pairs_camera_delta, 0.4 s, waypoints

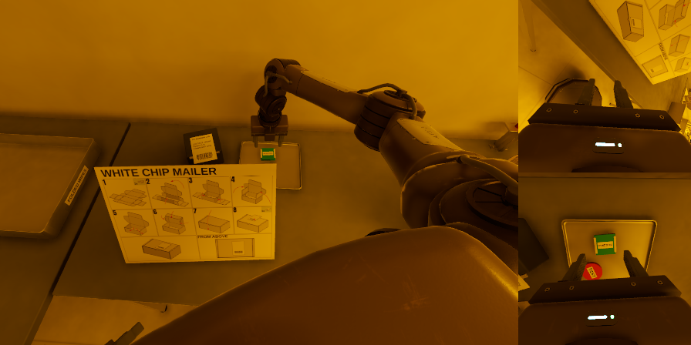R 30 -100 862, 0 45 89, 100 -3 2, 70. L -281 355 556, 25 -11 96, 73 -64 -26, 35. Base. Camera 748, 0 -55 -83

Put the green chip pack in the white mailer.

R: position x=+1 y=+4 z=+7 rotation rx=+0.3 ry=+0.0 rz=+0.1 | L: position x=+1 y=+0 z=+0 rotation rx=+0.0 ry=-0.1 rz=+0.0 | base forward=+0 left=+0 turn_left=+0.0
